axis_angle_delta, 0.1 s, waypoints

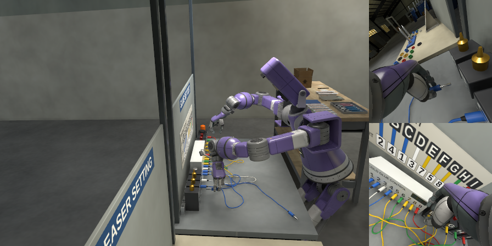R 462 -349 225, 0 0 -100, 98 -18 0, 27, tips 15 26 124, 23 68 126, 6 67 126, -10 40 66. L 545 122 85, 4 -1 -100, 5 -100 1, 8, tips 15 -34 125, 25 -57 126, 6 -57 125, -10 -43 56. Base. Camera 745 1429 899, -4 -95 -32, -100 6 -5

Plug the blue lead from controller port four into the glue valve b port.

right position: 0.0 0.0 0.0; rotation: 0.34 0.20 -0.92 0.8; gripper: 2.7; thumb: 0.0 0.0 0.0; index: 0.0 0.0 0.0; middle: 0.0 0.0 0.0; ring: 0.0 0.0 -0.1
left position: 0.4 -0.2 -0.8; rotation: 0.25 -0.27 -0.93 1.0; gripper: 0.0; thumb: 0.2 -1.6 -0.5; index: -0.2 0.8 -0.3; middle: 0.0 0.5 -0.2; ring: 0.0 0.1 0.1
base: 0.0 0.0 0.0
